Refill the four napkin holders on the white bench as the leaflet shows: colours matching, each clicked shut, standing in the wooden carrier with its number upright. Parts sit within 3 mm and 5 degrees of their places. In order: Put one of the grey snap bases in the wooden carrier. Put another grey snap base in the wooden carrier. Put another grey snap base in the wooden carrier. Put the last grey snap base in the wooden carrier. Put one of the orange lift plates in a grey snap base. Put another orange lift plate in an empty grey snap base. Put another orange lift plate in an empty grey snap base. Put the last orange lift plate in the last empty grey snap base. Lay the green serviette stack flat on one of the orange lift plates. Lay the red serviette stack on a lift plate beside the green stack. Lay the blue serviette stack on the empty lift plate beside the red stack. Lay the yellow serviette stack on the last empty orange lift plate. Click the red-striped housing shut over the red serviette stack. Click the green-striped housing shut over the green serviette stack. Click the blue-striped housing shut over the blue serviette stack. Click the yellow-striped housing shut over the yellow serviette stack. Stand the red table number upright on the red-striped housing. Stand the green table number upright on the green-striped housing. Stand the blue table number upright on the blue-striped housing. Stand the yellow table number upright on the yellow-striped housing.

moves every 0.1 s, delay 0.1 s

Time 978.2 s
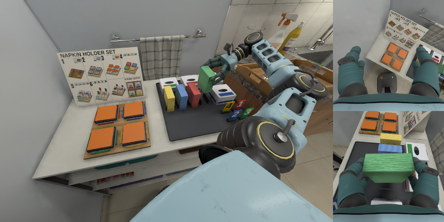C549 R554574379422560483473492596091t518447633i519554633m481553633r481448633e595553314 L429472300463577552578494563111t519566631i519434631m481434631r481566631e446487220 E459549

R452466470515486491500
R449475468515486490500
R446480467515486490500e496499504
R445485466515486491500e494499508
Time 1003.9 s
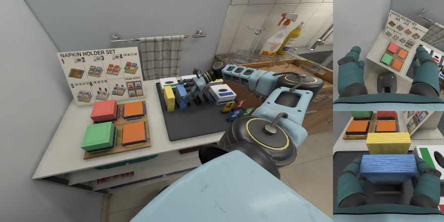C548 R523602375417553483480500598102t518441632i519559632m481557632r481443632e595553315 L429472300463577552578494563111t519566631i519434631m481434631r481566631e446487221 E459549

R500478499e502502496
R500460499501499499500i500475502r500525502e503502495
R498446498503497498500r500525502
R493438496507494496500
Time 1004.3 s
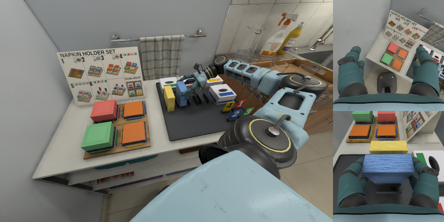C549 R523591375418554483479499598092t518445633i519553633m481552633r481446633e596553313 L429472300463577552578494563111t519566631i519434631m481434631r481566631e446488221 E459549

R487437494510491494500
R481445492513489492500
R477456490515487490500
R474468489516486490500
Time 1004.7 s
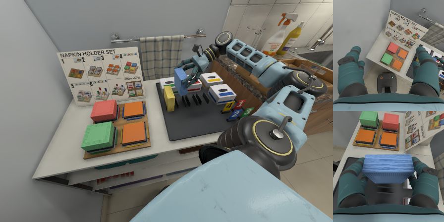C548 R518572373426564482467488594091t518446633i519553633m481552633r481447633e593551317 L429472300463577552578494563111t519566631i519434631m481434631r481566631e446488221 E459549

R473476489516486490500
R471483488516487490500
R471488487516487490500
R470492487516486490500
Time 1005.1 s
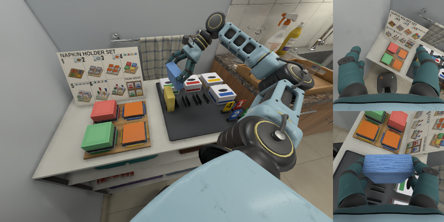C549 R508565370438577484450477583091t518446633i519553633m481552633r481447633e588549322 L429472300463577552578494563111t519566631i519434631m481434631r481566631e446488221 E459549

R470495487516486490500
R469498487516486490500
R469500486516487490500
R469503486516487490500
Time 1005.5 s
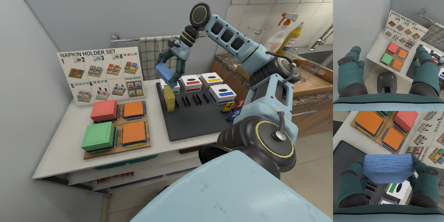C549 R498565366450586490433469568091t518446633i519553633m481552633r481447633e581546328 L429472300463577552578494563111t519566631i519434631m481434631r481566631e446488221 E459549

R469505486516487490500e478490513
R469507486516486490500
R469508486517486490500
R469510486517486490500
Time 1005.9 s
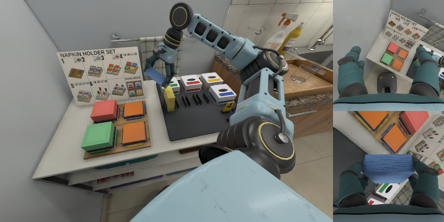C549 R487568362463593500419467549091t518446633i519553633m481552633r481447633e573543333 L429472300463577552578494563111t519566631i519434631m481434631r481566631e446488221 E459549

R469511486517487490500
R470513486516487490500
R470515486516487490500
R470517486516486490500
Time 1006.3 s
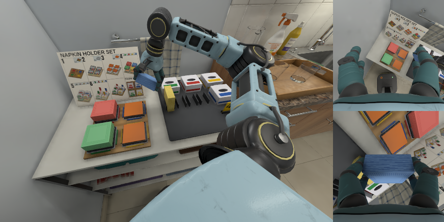C548 R477572358474595514409471529091t518446633i519553633m481552633r481447633e564541337 L429472300463577552578494563111t519566631i519434631m481434631r481566631e446488221 E459549

R470518486516486490500
R470519486516486490500
R471520486516487490500
R472523486517487490500e464495504
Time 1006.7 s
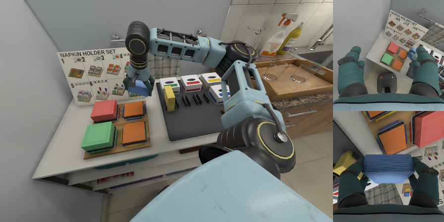C549 R467579354482594528403479508091t518446633i519553633m481552633r481447633e552540340 L429472300463577552578494563111t519566631i519434631m481434631r481566631e447488221 E459549

R473525487517487490500
R475527488517486490500
R478529489516487490500
R483530491513489492500
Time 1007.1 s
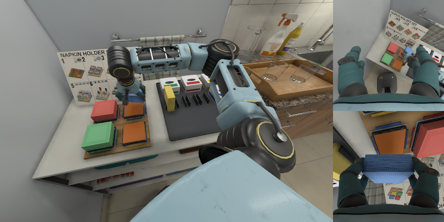C548 R458589351488589544401492489091t518446633i519553633m481552633r481447633e539539340 L429472300463577552578494563111t519566631i519434631m481434631r481566631e447488221 E459549

R489528493510491494500
R495521495506494496500
R499514497
R500507499
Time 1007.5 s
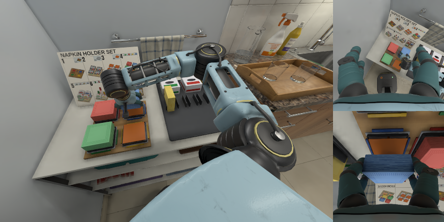C548 R455597349490585551402500481091t518446633i519553633m481552633r481447633e534542340 L429472300463577552578494563111t519566631i519434631m481434631r481566631e447488221 E459549

R500504499
hold
hold
hold
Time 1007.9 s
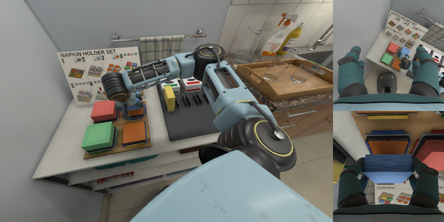C548 R455598350490585551402500481091t518446633i519553633m481552633r481447633e534542341 L429472300463577552578494563111t519566631i519434631m481434631r481566631e447488221 E459549

R501511499501500500500
R501522499
R501529499e494509500
R500527499t500509502i500484502m500484502r500517502
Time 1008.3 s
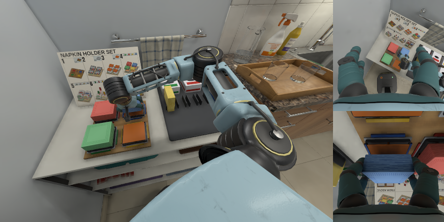C548 R455605350490585552402500481091t518446633i519553633m481552633r481447633e533545341 L429472300463577552578494563111t519566631i519434631m481434631r481566631e447488221 E459549

R500518499t500503501i500495501m500495501r500506501
R500510499t500499500i500501500m500501500r500499500
Rt500497500i500503500m500503500r500497500
R501500499t500496501i500504501m500504501r500496501
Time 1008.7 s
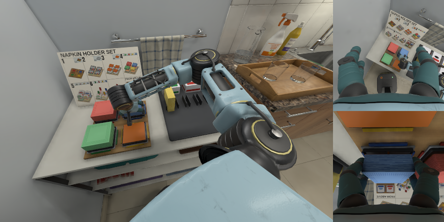C548 R455610350490585552402500481098t518443633i519556632m481556633r481444633e532546341 L429472300463577552578494563111t519566631i519434631m481434631r481566631e447488221 E459549

R501499499t500488497i500512497m500513497r500487497
R500498499t500487496i500514496m500515496r500486496
Rt501489495i500512495r500490496
Rt500497498i500505498m500505498
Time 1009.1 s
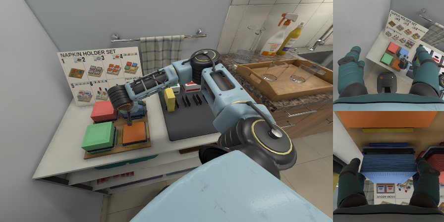C548 R455609350490585552402500481112t518429629i519570629m481569630r481432630e533546341 L429472300463577552578494563111t519566631i519434631m481434631r481566631e447488221 E459549

hold
hold
hold
Ri500499500
hold
hold
R501500499
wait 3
R500487499500501500500
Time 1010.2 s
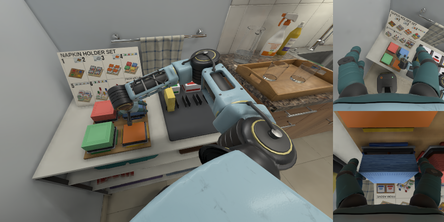C548 R455609350490585552402500481112t518430629i519570629m481570629r481430629e533546341 L429472300463577552578494563111t519566631i519434631m481434631r481566631e447488221 E459549

R501475499498502501500t500498499i500502499m500502498r500498499
R505467501494506505500
R510466504489509508500i500502499
R514470506486512510500
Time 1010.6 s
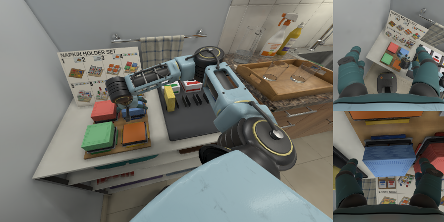C548 R457600350488587547401494487112t518428628i519571628m481572628r481429628e537543341 L429472300463577552578494563111t519566631i519434631m481434631r481566631e447488221 E459549

R517474508484513510500
R519478509484514510500
R521481509484514510500
R521483509484514511500
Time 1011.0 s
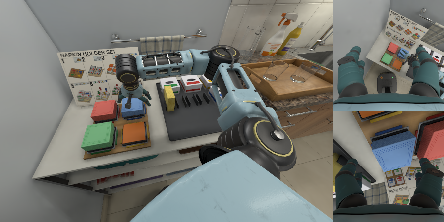C548 R463592353483593532402481505112t518428628i519572628m481572627r481429628e548543341 L429472300463577552578494563111t519566631i519434631m481434631r481566631e447488221 E459549

R522484509484514511500
R522486509484514511500
R523487510484513510500
R522488510484513510500
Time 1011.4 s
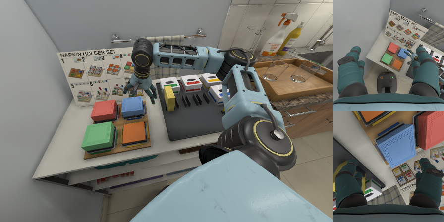C548 R470587356475595517408471526112t518428628i519572628m481572627r481429628e560545339 L429472300463577552578494563111t519566631i519434631m481434631r481566631e446488221 E459549

R523489510484513510500
R523490509484514510500
R523490509484514511500
R523491509484514511500
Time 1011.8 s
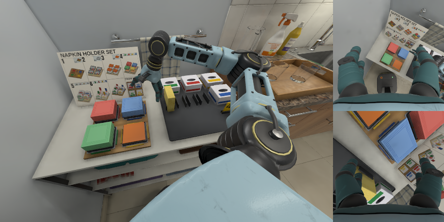C548 R478584360464593504418467547112t518428628i519572628m481572627r481429628e569547335 L429472300463577552578494563111t519566631i519434631m481434631r481566631e446487221 E459549

R523492510484513511500
R524493510483513510500
R523493509484513510500
R523494509484514511500
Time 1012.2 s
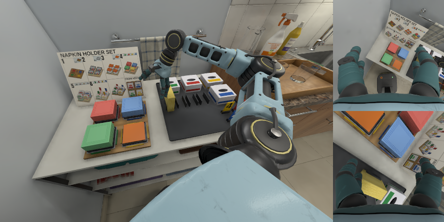C549 R486581363452587492432468566112t518428628i519572628m481572627r481429628e578548331 L429472300463577552578494563111t519566631i519434631m481434631r481566631e446487221 E459549

R523496508484514511500
R523496509484514511500
R523497509484513510500
R522498509484513510500
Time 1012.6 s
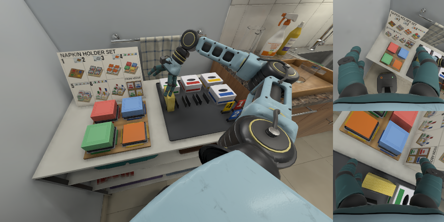C548 R494580367439578486448474582112t518428628i519572628m481572627r481429628e585550325 L429472300463577552578494563111t519566631i519434631m481434631r481566631e446487221 E459549

R521499508484513511500
R521501507484514511500
R521503507484514511500
R519507507484513510500
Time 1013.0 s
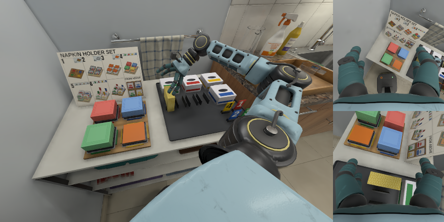C548 R501580370426566483465486593112t518428628i519572628m481572627r481429628e590550320 L429472300463577552578494563111t519566631i519434631m481434631r481566631e446488221 E459549

R517510506485513510500
R512516504487511508500
R507519501491508506500
R503516500495504504500
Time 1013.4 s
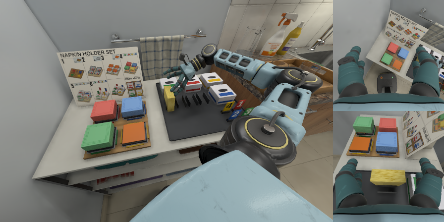C548 R505585372418554483479499598112t518428628i519572628m481572627r481429628e593551317 L429472300463577552578494563111t519566631i519434631m481434631r481566631e446488221 E459549

R501511499
hold
hold
hold
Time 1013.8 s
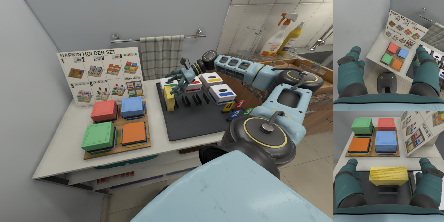C548 R506588372417553483480500598112t518428628i519572628m481572627r481429628e593551317 L429472300463577552578494563111t519566631i519434631m481434631r481566631e446488221 E459549

hold
R500508498
R500517498500500499500
R500525498
R500527499
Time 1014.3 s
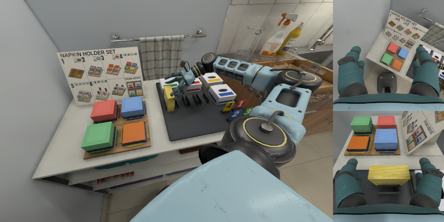C548 R506592372417553483480500598112t518428628i519572628m481572627r481429628e593551317 L429472300463577552578494563111t519566631i519434631m481434631r481566631e446488221 E459549

R500526499
R500522499
R500515498
R500508498
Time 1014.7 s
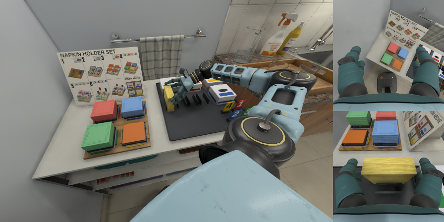C549 R506601372417553483480500598112t518428628i519572628m481572627r481429628e592552319 L429472300463577552578494563111t519566631i519434631m481434631r481566631e446488221 E459549

hold
R500500499
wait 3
R500500498t500512503i500489503m500489504r500513503
hold
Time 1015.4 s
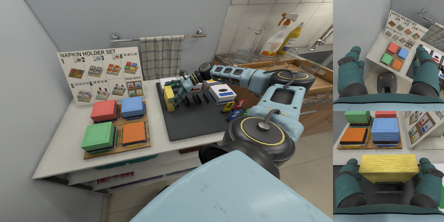C548 R506602372417553483480500598112t518429628i519571628m481572627r481429628e592552319 L429472300463577552578494563111t519566631i519434631m481434631r481566631e446488221 E459549

Rt500509503m500490503r500510503
Rt500502501i500497502m500492501r500507501
Rt500506502i500492503m500495502r500505502
Rt500513503i500481505m500485504r500516503
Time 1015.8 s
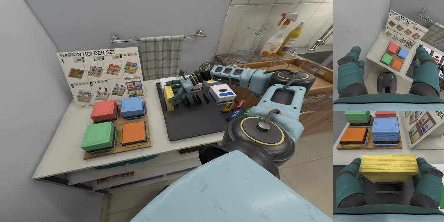C548 R506602372417553483480500598111t518438631i519565630m481562631r481440631e592552319 L429472300463577552578494563111t519566631i519434631m481434631r481566631e446488221 E459549

Rt500520503i500470504m500475504r500526503
R500498499t500521503i500468504m500471504r500529503
R500490499r500527502
R499480499
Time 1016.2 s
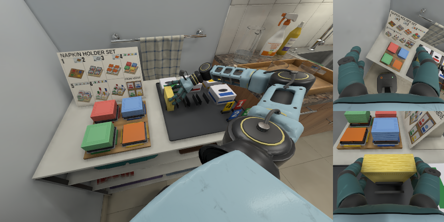C549 R506601372417553483480500598095t518445632i519556632m481555633r481446633e592552318 L429472300463577552578494563111t519566631i519434631m481434631r481566631e446488221 E459549

R499466498502498499500r500524501
R498459495505496497500
R494463490509492494500
R490472486512489492500
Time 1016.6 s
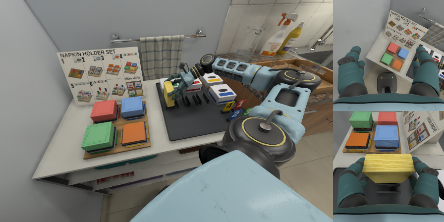C548 R505589370420557483476496597091t518447633i519554633m481553634r481448633e593551317 L429472300463577552578494563111t519566631i519434631m481434631r481566631e446488221 E459549

R486482481514487491500
R484488479516487490500
R483491476516487490500
R482492475516487490500
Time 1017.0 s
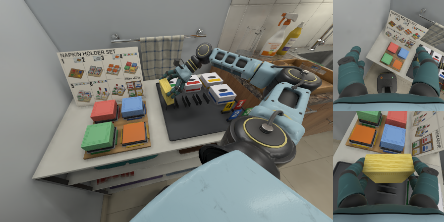C549 R500585364430569483461483590091t518447633i519554633m481553634r481448633e592550318 L429472300463577552578494563111t519566631i519434631m481434631r481566631e446488221 E459549

R482494474516486490500
R482495474515486490500
R481496473515487490500
R481497473515487490500
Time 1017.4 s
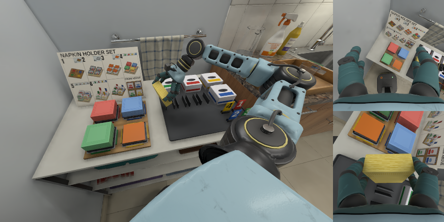C548 R494584355442580486444473578091t518447633i519554633m481553634r481448633e589550321 L429472300463577552578494563111t519566631i519434631m481434631r481566631e446488221 E459549

R481498472516487490500
R481499472516486490500
R481499472516486490500i500479501m500480501r500524501
R481500472515486490500
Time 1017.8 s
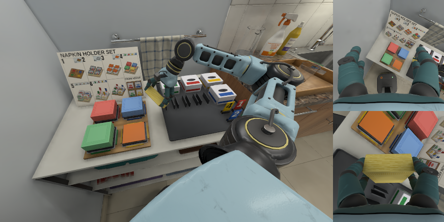C548 R488584347453588493430468564091t518447633i519554633m481553634r481448633e586550325 L429472300463577552578494563111t519566631i519434631m481434631r481566631e446488221 E459549

R480500472515487490500
R480501472515487490500e470495518
R481502471516487490500
R481503471516487490500
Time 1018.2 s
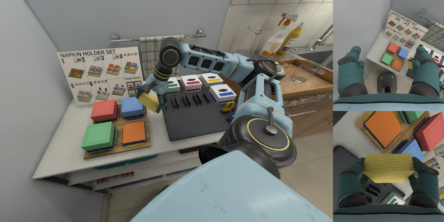C548 R482584338464593503417467545090t518447633i519553633m481553633r481448633e577549331 L429472300463577552578494563111t519566631i519434631m481434631r481566631e446488221 E459549

R481503471516487490500
R481504472515486490500
R481505473516486490500
R482506472516487489500
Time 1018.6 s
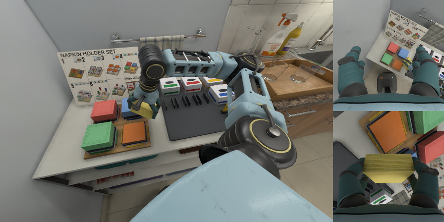C548 R475586328476595518407472522090t518447633i519553633m481553633r481448633e560547339 L429472300463577552578494563111t519566631i519434631m481434631r481566631e446488221 E459549

R482506472516487490500
R482507473516487490500
R483508474515487490500e447492501
R484510474515486490500e447491497
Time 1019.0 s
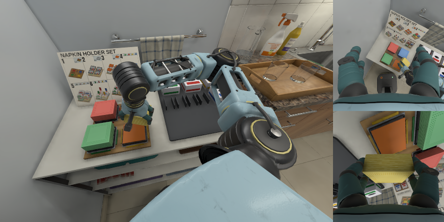C548 R469589321483593532402481505090t518447633i519553633m481553633r481448633e546545341 L429472300463577552578494563111t519566631i519434631m481434631r481566631e447488221 E459549

R485512476515486490500e449487493
R486514478515487490500e452482490
R489515483513489492500e460480488
R494516488511491494500e470481488
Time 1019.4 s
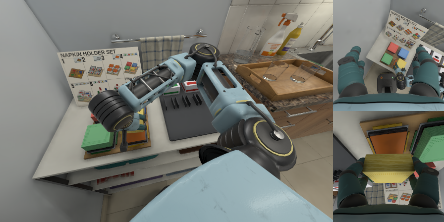C548 R464594313489587548401495485090t518447633i519553633m481553633r481448633e525539339 L429472300463577552578494563111t519566631i519434631m481434631r481566631e447487221 E459549

R498514494
R500511497503497498500
R500506499
R500504499
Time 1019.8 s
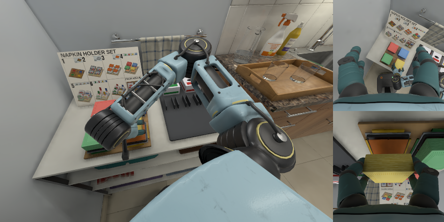C548 R463598312489585552402500480090t518447633i519553633m481553633r481448633e520537337 L429472300463577552578494563111t519566631i519434631m481434631r481566631e447488221 E459549

hold
hold
hold
R501511499500501500500
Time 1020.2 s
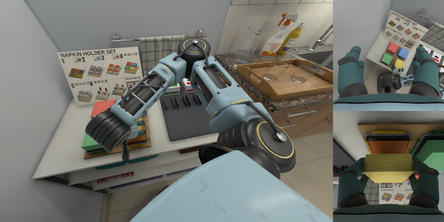C548 R463599312489585552402500480090t518447633i519553633m481553633r481448633e520537337 L429472300463577552578494563111t519566631i519434631m481434631r481566631e447488221 E459549

R501522499
R500527499
R500526499t500510501i500485501m500485501r500519501
R501518499t500503501i500495501m500495501r500506501
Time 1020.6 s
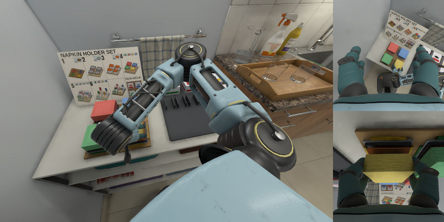C548 R463607312490585552402500481091t518447633i519553633m481553633r481448633e518541337 L429472300463577552578494563111t519566631i519434631m481434631r481566631e447488221 E459549

R501510499t500499500i500501500m500501500r500499500
Rt500497500i500502500m500502500r500497500
R500499499t500496501i500504501m500504501r500495501
Rt500486497i500512497m500514496r500486497
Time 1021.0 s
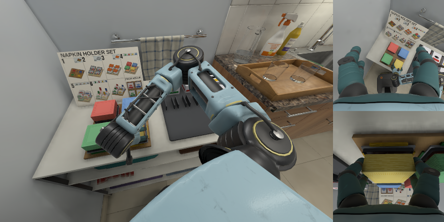C548 R463609312490585552402500481100t518443632i519558632m481557633r481443633e518543337 L429472300463577552578494563111t519566631i519434631m481434631r481566631e447488221 E459549

R500498499t500485496i500514496m500517494r500485496
Rt500488496m500511496r500490497
Rt500497498i500505498m500504498r500496498
Ri500501500r500499499
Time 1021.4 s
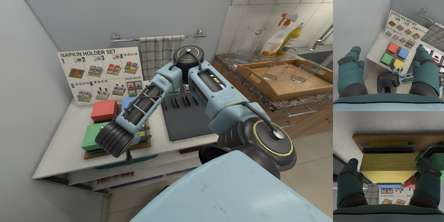C548 R463609312490585552402500481112t518428629i519571629m481571629r481431630e518542337 L429472300463577552578494563111t519566631i519434631m481434631r481566631e447488221 E459549

Ri500499500m500499500
hold
R501498499
R501488499
R502476502499500500500t500494497i500506496m500506496r500494496
R510464512498501500500
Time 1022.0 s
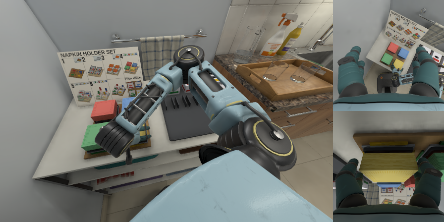C548 R463607312490585552402500481112t518430628i519570629m481570629r481430629e519541337 L429472300463577552578494563111t519566631i519434631m481434631r481566631e447488221 E459549

R519460524497501499500e545481508
R529463536496501499500e562484508
R535469543496502499500
R539476547496502499500r500499500
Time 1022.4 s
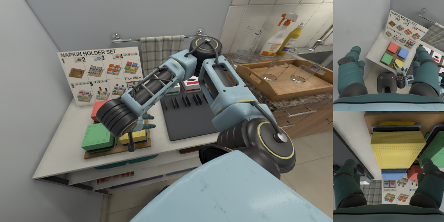C548 R470594321490587548402500481112t518424626i519576625m481576625r481425625e538536340 L429472300464577553578494563111t519566631i519434631m481434631r481566631e447487221 E459549

R541481548496502499500
R542485549496502499500
R543488549497502499500
R544490549497502499500
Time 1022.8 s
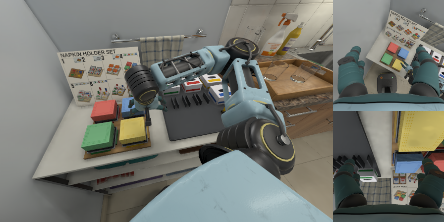C548 R482588335491589544401499483112t518424626i519576625m481576625r481424625e558538338 L429472300463577553578494563111t519566631i519434631m481434631r481566631e446488221 E459549

R544491548497502499500
R545492548497501499500
R545494548497501498500
R546495548497502498500
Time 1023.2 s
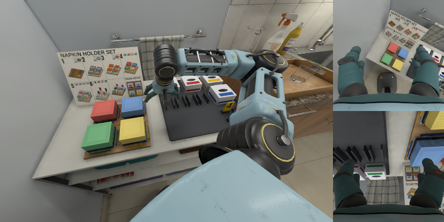C548 R499585354492592539401499484112t518424626i519576625m481576625r481424625e580546329 L429472300463577552578494563111t519566631i519434631m481434631r481566631e446488221 E459549

R546496547497502499500
R547498547497502499500
R548499546497502499500
R548500546497502498500
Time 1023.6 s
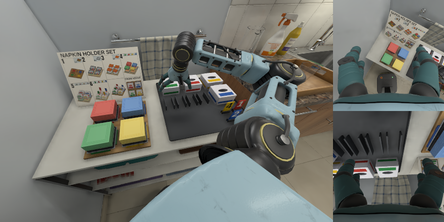C548 R515584371494594535401499486112t518424626i519576625m481576625r481424625e588549323 L429472300463577552578494563111t519566631i519434631m481434631r481566631e446488221 E459549

R548501545497502498500
R549503545496502498500
R549504544497501499500
R550507544497501499500
